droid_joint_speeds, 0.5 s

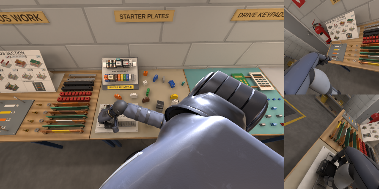R joints -2 13 -27 105 23 -61 -22, 412 -55 36, 3 0 -100, 67 74 2, 21, tips 16 21 124, 16 69 125, 7 44 63, -10 43 56, -22 41 51. L joints 43 60 -10 118 62 -101 30, 490 359 432, 0 0 -100, -100 0 0, 96, tips 15 12 123, 21 -106 124, 4 -106 125, -13 -107 122, -28 -104 102. Torso joints 910. Base. Head -44 57. Camera 95 -48 728, 39 -37 -84, -69 -72 0

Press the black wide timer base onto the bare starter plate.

[0.01, 0.02, 0.01, 0.19, -0.02, -0.18, 0.08, 0.69, -0.004, -0.054, 0.011, -0.006, 0.053, 0.013, 0.000, -0.001, 0.003, 0.000, 0.000, 0.002, 0.000, 0.000, 0.000, -0.03, 0.02, 0.03, 0.03, 0.02, 0.00, 0.01, 0.00, 0.000, 0.000, 0.000, 0.000, 0.000, 0.000, 0.000, 0.000, 0.000, 0.000, 0.000, 0.000, 0.000, 0.000, 0.000, 0.002, 0.000, 0.000, 0.000, 0.00, 0.00]
